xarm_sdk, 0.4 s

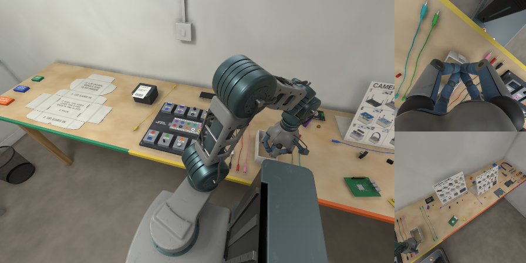R -241 -374 119, 0 1 -100, 98 -20 0, 7, tips 0 -13 156, 13 0 156, 0 13 156, -13 0 156. Base. Head -74 50. Camera -39 89 721, 17 -61 -77, -96 -27 0
arm.set_servo_cartesian([-240.5, -373.8, 119.2, -179.7, -0.4, 78.4])
arm.set_gripper_position(38)
arm.move_thumb(0.0, -13.4, 156.1)
arm.move_index(13.2, 0.0, 156.0)
arm.move_middle(0.0, 12.8, 156.0)
arm.move_ring(-13.0, 0.0, 156.1)
base.move(0.0, 0.0, 0.0)
head.move(-74.4, 50.3)

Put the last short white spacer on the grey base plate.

arm.set_servo_cartesian([-241.0, -373.8, 119.1, -179.8, -0.4, 78.4])
arm.set_gripper_position(0)
arm.move_thumb(0.0, -10.1, 155.0)
arm.move_index(7.0, 0.0, 153.1)
arm.move_middle(0.0, 6.6, 153.1)
arm.move_ring(-6.8, 0.0, 153.1)
base.move(-69.0, 0.0, 0.0)
